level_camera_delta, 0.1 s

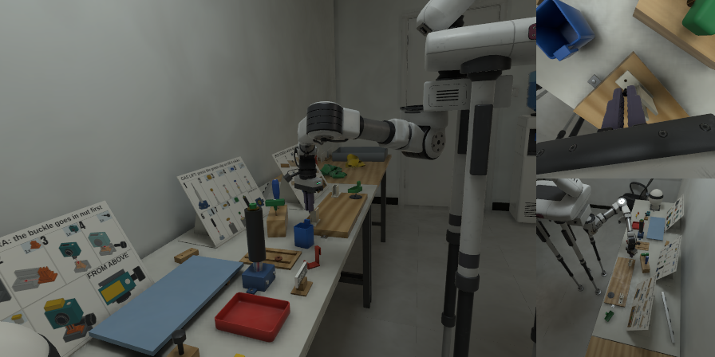R 129 415 1234, 0 100 0, -59 0 81, 7. Base. Camera 517, -2 23 97, 100 7 0

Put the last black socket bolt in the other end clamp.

R502527501500500500493 B500500500
